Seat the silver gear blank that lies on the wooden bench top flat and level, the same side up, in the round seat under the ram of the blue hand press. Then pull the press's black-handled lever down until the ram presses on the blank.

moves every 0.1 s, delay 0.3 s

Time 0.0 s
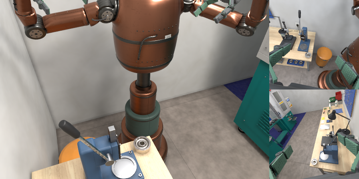C539 R443560442559545433424504435138e373607512 L577582474426557466469516594138e661614535

hold
R500501500 L500501500
R500506500e502508496 L500506500e503503504
R500512500e503516493 L500512500e504507506
R500520500e504524491 L500520501e505513508
R501526500e504530492 L500526501e505519508
R500529500e503533493 L501529500e505523508
R500530501e503533494 L501530500e504525506
R500528501e502531495 L500529500e503525504
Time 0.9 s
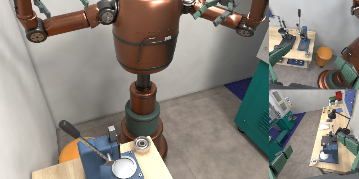C539 R443565442559545433424504435138e373611510 L577587474426557466469516594138e662616536

R501528501e502529495 L500528500e503525503
R501529500e502531495 L500529500e503526503
R500530500e502531495 L500529500e503527503
R500530500e502532495 L500530501e502527502
R500529500e502531495 L500529500e502527502
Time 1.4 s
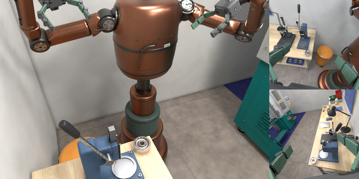C539 R443577442559545433424504435138e375624508 L577599474426557466469516594138e663626539

R500529500e502530496 L500529500e502526502
R500528500e502530496 L500529500e502526502
R500528500e502529496 L501528500e502525502
R500526500e502528495 L501527500e502525502
R500525500e502527495 L501525500e502523501
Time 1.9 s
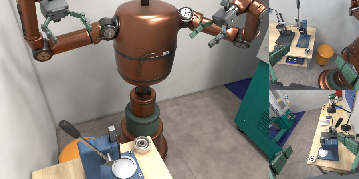C539 R443589441559545433424504435138e375637506 L577611474426557466469516594138e664636540

R500525500e502526495 L500525501e502523501
R500526501e502527495 L500525501e503523501
R500526501e502528494 L500526501e503523501
R500523501e502526493 L500523501e503522499
R500518500e502520493 L500518500e503518499
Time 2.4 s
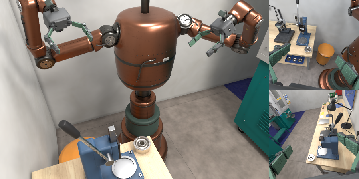C539 R443599441559545433424504435138e376649504 L577621474426557465469516594138e665646540

R500511500e502513494 L500511500e502510499
R500505501e502507496 Le502504501
hold
hold
hold
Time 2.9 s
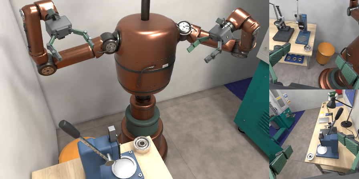C539 R443607441559545433424504435138e377658502 L577629474426557466469516594138e666654540

hold
hold
L490513493503497500500
L479527486507494501500
L469541478510491501500
L465549475512489501500
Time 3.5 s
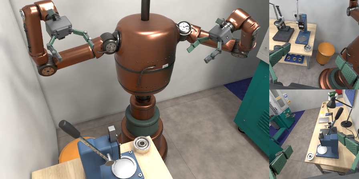C539 R443607442559545433424504435138e377659501 L577629474426557466469516594138e667654541

L464554475512487501500
L465557476511487501500
L465558476509486500500
L465558476508486499500
L465558477507486499500
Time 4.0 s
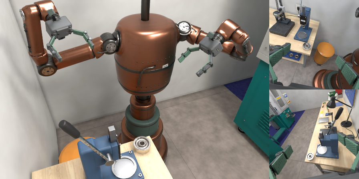C539 R443607442559545433424504436138e377659501 L566644466429561465458503591138e664657535

L465559478506486498500
L465559479504487498500
L464559479503487498500
L464559479501487499500
L463559479499487499500
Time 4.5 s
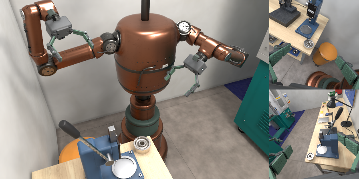C539 R443607442559545433424504436138e377659501 L551668456437566460441493581138e658663526

L463558479497487499500
L463557479495488500500
L464557478493490501500
L465557478491491502500
L468555478490492503500
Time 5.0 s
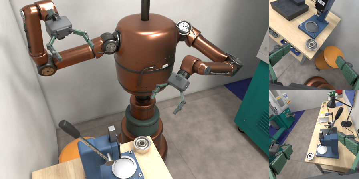C539 R443607442559545433424504436138e377659501 L536692448446568451428493569138e647673517

L471552479490493503500
L477547480490495503500
L482541483491496503500
L490528488
L495516494
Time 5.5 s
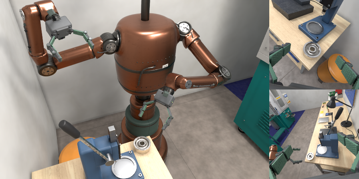C539 R443607442559545433424504435138e377659501 L523714439451561438420498560138e633690515

L499505498498499501500
hold
hold
hold
L496512492500500500478
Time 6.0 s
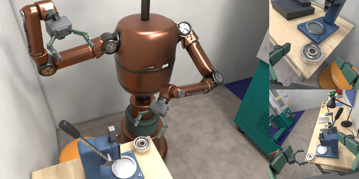C539 R443607442559545433424504435138e377659501 L518725434452554431418500558138e627700519

L492523485
L488531480
L488532480
L489528483
L491523486
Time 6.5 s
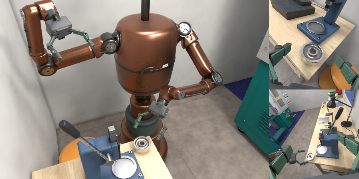C539 R443607442559545433424504435138e377659501 L516729431452554431418500557129e624702518

L495515491
hold
hold
hold
hold
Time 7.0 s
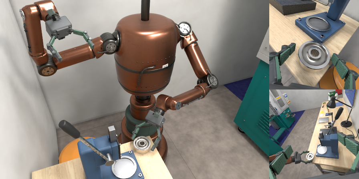C539 R443607442559545433424504435138e377659501 L512739425452554431418500558116e619704517

L500500500500500500460
L500500500500500500460
L500499500500500500460
L500499501500500500460
L500499501500500500460
L502500499500500500460
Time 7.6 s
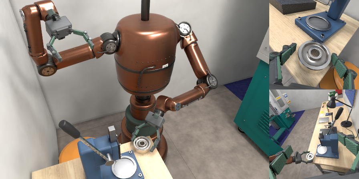C539 R443607442559545433424504435138e377659501 L512739425452554431418500557108e619704517

R501500500 L502500499500500500490
L502500499500500500490
L502494499500500500490
L502484499
L500471497e503488489
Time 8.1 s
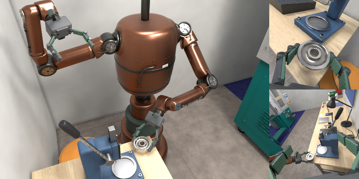C539 R443607442559545433424504435138e377659501 L512739425451554431418500558094e619704517

L495455493499499501500e500483483
L487451484
L479457472
L473471460498499500500
L469483453
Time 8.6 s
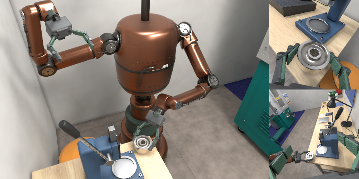C539 R443608441559545433424504435138e377659501 L512734424452555432418500557094e619702514

L468491452499498500500
L469494454
L471495457
L474497461499499501500
L478499466
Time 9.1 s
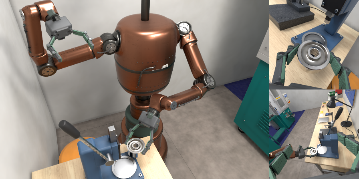C539 R443608441559545433424504436138e377659501 L500724407453555431417500556094e603692500

L482500473
L487499481
L493498490499499500500
hold
hold
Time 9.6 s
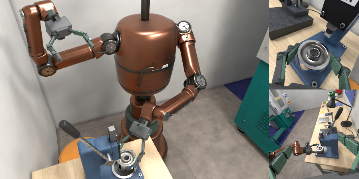C539 R443608441559545433424504436138e377659501 L491725393454555430417500555094e590687494

hold
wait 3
L501495502
hold
hold
L500499503
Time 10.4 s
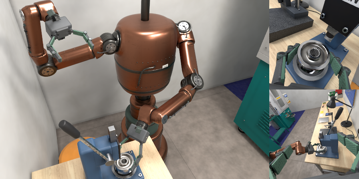C539 R443608441559545433424504435138e377659501 L489726390454554430416500554094e586686493

L500504503
L500508503
L500508502
L500506502
L500503502
L501501503
L501500502
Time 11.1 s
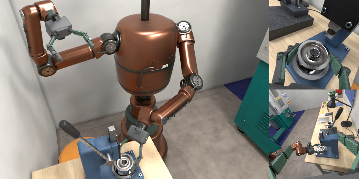C539 R443608441559545433424504435138e377659501 L489729390454554430416500554094e585687493

hold
hold
hold
hold
R497508486496504498460 L500498501499500500522
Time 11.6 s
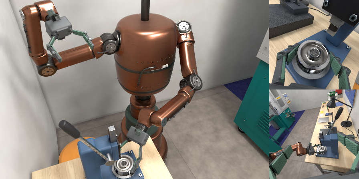C539 R443608441559545433424504435138e377659501 L488731390454554430416500554094e585688494

R494518469493509496460
R494529452490514493460 L501500502500500500500
R496534442488516492460 L504504502
R500534436488517491460 L509500510
R505532434488518491465 L515495521
R509526433490519491500 L521490533
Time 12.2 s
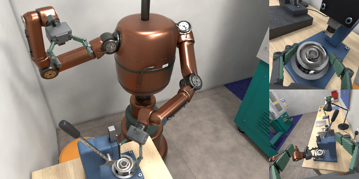C539 R441612434555539426419503441124e379667502 L488730390454553429416500555107e585688494

R511521431493519490500 L526487539e543513516
R512514429499519489500e515501470 L529486544
R512507429504518488500e514484458 L531487547
R511500434510516488500e512466451 L531489550
R509495441515513488500e511453450 L532489551
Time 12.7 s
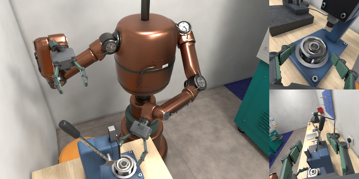C539 R443625407538522410408507462080e385683501 L494728398454554429416500554116e594692498

R506493449519511489500e512447452 L531489551
R504494455521509490500 L531490551
R503496462521507491500 L530492550
R503498467520505492500 L530493549
R504501471517504493500 L528495547
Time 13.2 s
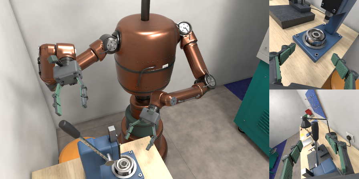C539 R447626380524530408405526484080e390671483 L506723418454553429416500554116e612697507

R504504473513503495500 L525495543
R505508475508502497500 L522496539
R505509478 L519497533
R503507485 L513499523e517499514
R502503492 Le510498506
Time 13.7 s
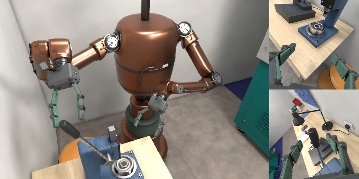C539 R448626366522551417408538499080e397655469 L518719437454553429416500554116e626701519

hold
hold
hold
hold
hold
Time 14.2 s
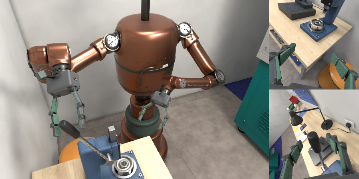C539 R449629360522553418408539502080e400655465 L523719445454554429416500554116e633701525

hold
L500500500
R500499501
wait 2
R500499501500500500460
R500499500500500500460 L501500500
R500499500500500500460
R500499500500500500460
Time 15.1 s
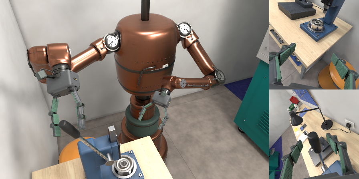C539 R449628360521553418408539502080e400655465 L523719445454554429416500554116e633701525

R500500501500500500460
R500500501500500500460
R500500501500500500460
R501499500500500500462
hold
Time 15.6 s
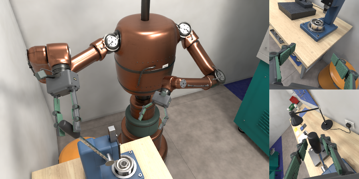C539 R449628360521553418408539502043e400655465 L523719445454554429416500554116e633701525

L500500501
hold
hold
R506497502499498502500
R514494505498495505500
